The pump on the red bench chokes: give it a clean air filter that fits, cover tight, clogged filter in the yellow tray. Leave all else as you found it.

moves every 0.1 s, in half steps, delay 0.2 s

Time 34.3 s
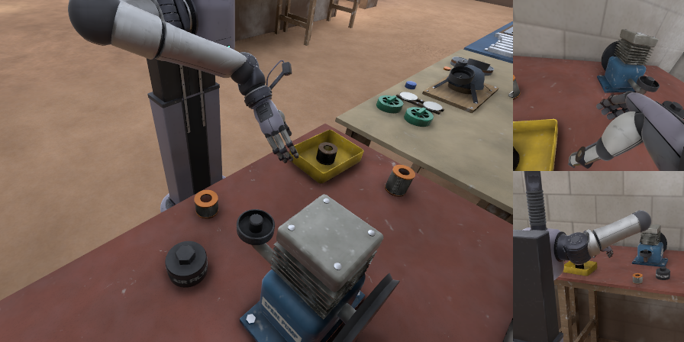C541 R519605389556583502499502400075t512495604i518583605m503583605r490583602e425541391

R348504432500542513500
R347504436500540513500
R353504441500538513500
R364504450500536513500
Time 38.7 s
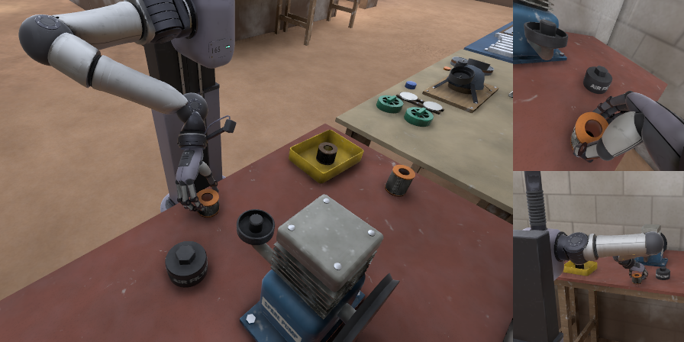C541 R478624364541589480457500410047t513506605i518565605m503566605r490566602e402554398

Rt501518499i500494499m500496499
Rt501518499i499492499m500495499
R502484501t501518498i499489498m500492499r500497500
R502458501i499488498
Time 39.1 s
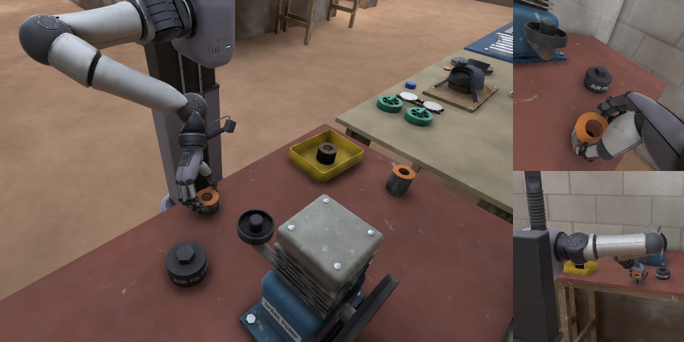C541 R478624364541589480457500410045t513508605i518565605m503566605r490561602e402554398

R503422500r500497499
R505392497500498500500r500497499
R518374484500496500500
R536368464500494500500
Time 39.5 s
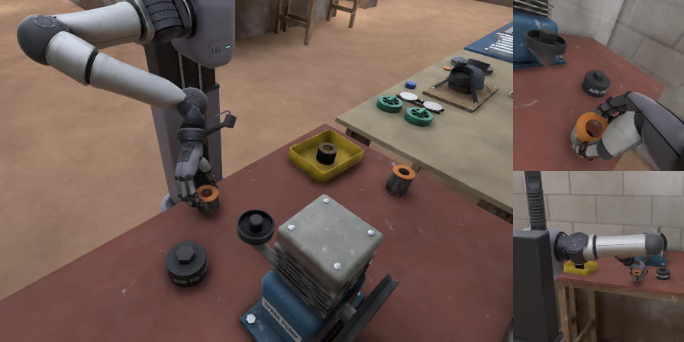C541 R478617363541589480456500410044t513507605i517564605m503565605r490560602e398555401

R554374441499492502500e538444481
R573384420499490502500e563430471
R584404408500490500500e580424469
R588428404500490500500
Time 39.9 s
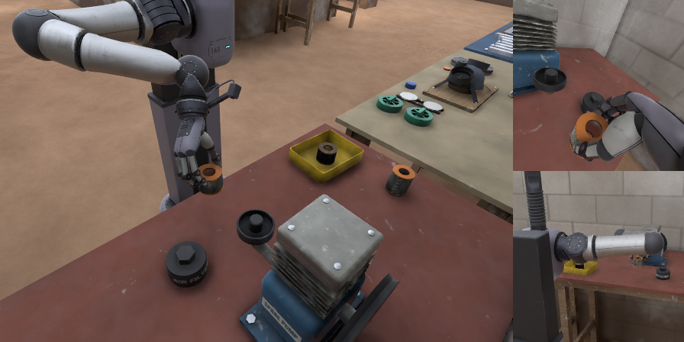C541 R483598357541589481459500409044t513507605i517564605m503565605r490559602e402548399

R585456407500492500500
R579484415498494499500t499518497i500490498
R567504428498496499500
R552512444
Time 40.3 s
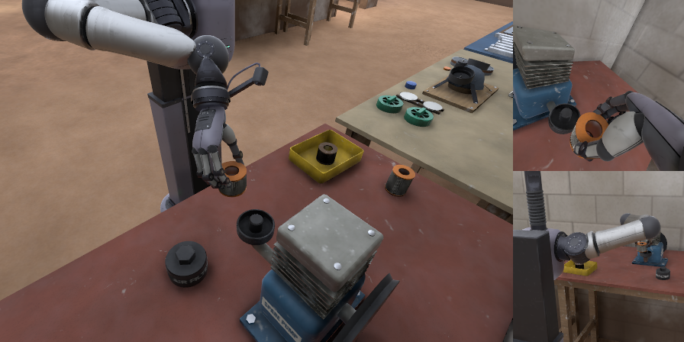C541 R496587342541590484464500407044t513507605i517564605m503565605r490559602e417538395

R534512463498498499500
hold
hold
hold
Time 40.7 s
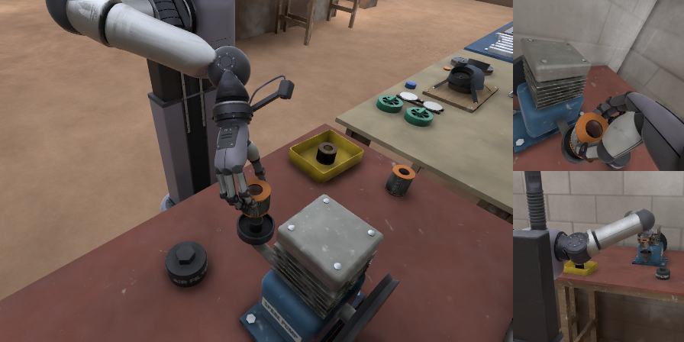C541 R504589334542590485465500406044t512507604i518563605m503564605r490559602e426537393

hold
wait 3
R499498502
hold
hold
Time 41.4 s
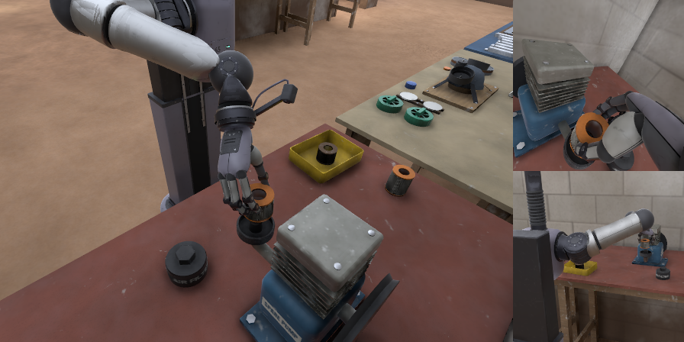C541 R505589333542589484466500406044t512507604i518563605m503564605r490559602e426537392

R500514497499500504500
R501528496500500510500
R501540496499500512500
R502544497
R500544500
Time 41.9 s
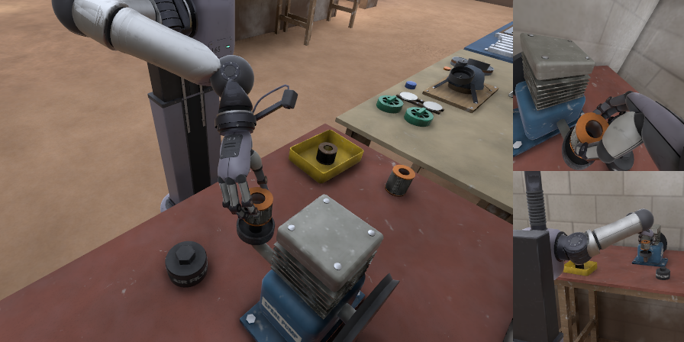C541 R504593332539591484466498406044t512507604i518563605m503564605r490559602e428537392

R502538501
R500526503
R500514503
hold
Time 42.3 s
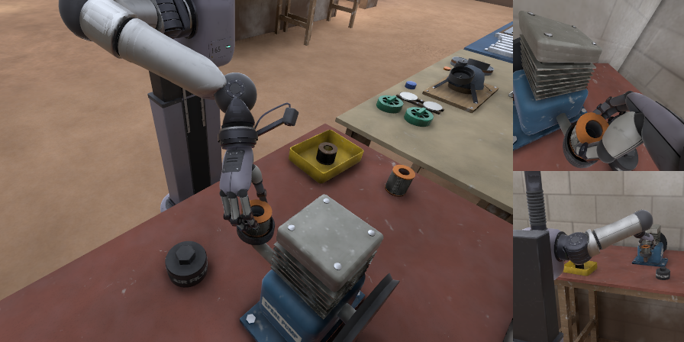C541 R504599332537591484466497406044t512507604i518563605m503564605r490559602e430539391

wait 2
Rt500514499i500493499m501495498r500499500
R499496502t500505500i500498500m500498500
R499476502t500499500i500501500m500501500r500501500
R495452503t500498500i500502500m500502500r500502500
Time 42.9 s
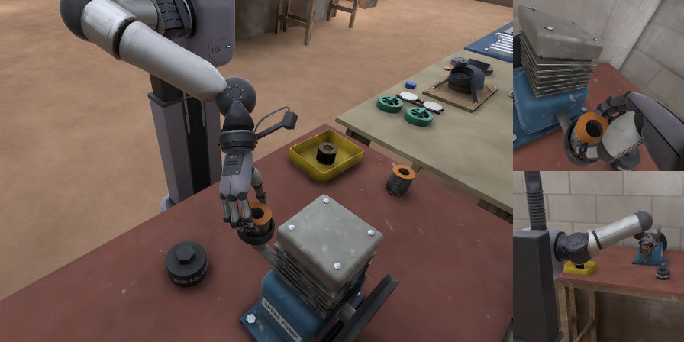C541 R504600332537591484466497406045t513507604i518564605m503565605r490560602e430539391

R486432502500494503500t500497500i500503500m500503500r500504500
R469428501499484507500t500496500i500504500m500504500r500505500
R444446494499466517500t500490500i500514500m500513500r500519500
R416468488499450527500t500485499i500518500m500520500r500525500
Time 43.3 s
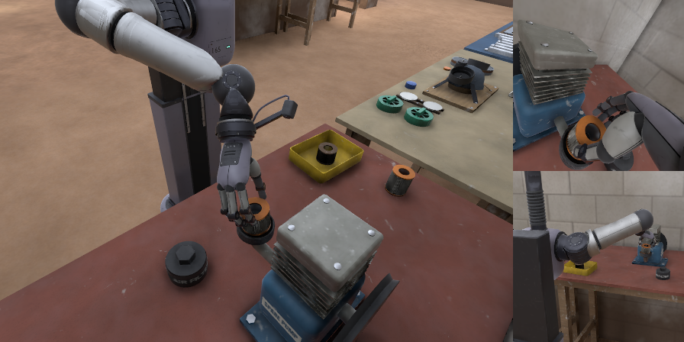C541 R502592332537592485468497405051t513503604i518567605m503568606r490563602e426537392

R395488482500436533500i500518499m500519500r500519500
R388502481500428538500t500494499m500511499r500510499
R395526482499424540500r500505499
R410550485499426540500
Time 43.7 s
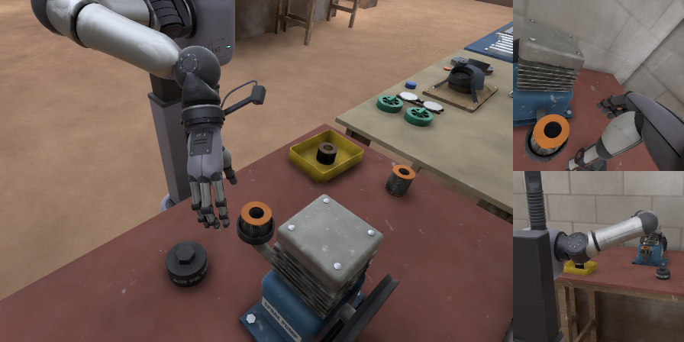C541 R488588329525597494498495400080t512489603i518588605m503589606r489587603e413540396

R436578488500434536500r500502500
R462594493499444530500
R481588498498458522500
R493566499499472514500
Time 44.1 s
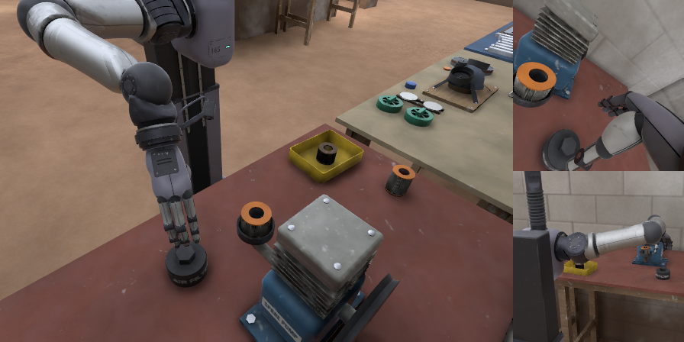C541 R475598327506600500535498407080t512489603i518589604m503590605r489590602e407545397

R499538502i500501500e502514497
Re502510497
hold
hold
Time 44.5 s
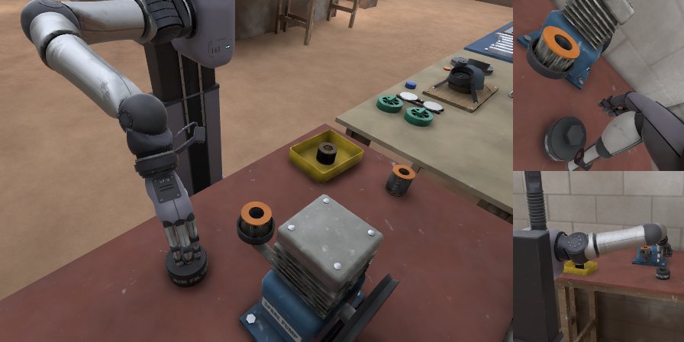C541 R474607327500600500547500412080t512489603i518589604m503590605r489590602e408547396

hold
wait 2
R499526502
R499554502
R499578502
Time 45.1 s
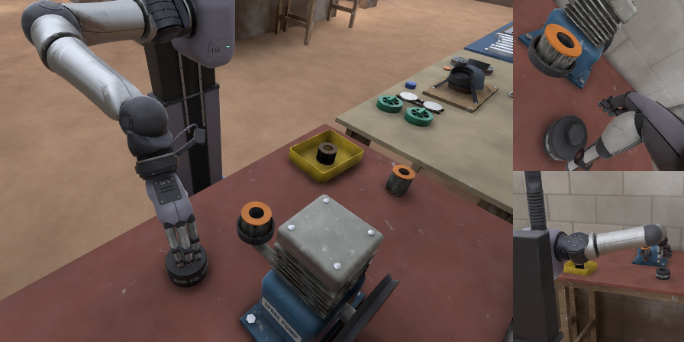C541 R474608327500600500547500412080t512489603i518588605m503590605r489590602e408548396

R499584502
R500572503
R500556503
R499534504
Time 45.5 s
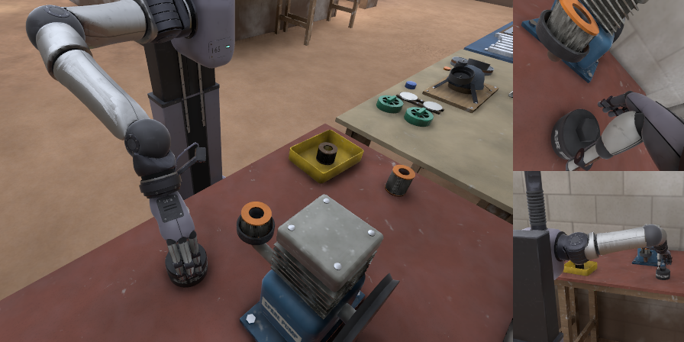C541 R474620327500600500547500412080t512489603i518588605m503590605r489590602e410550394

R500518503
hold
hold
hold
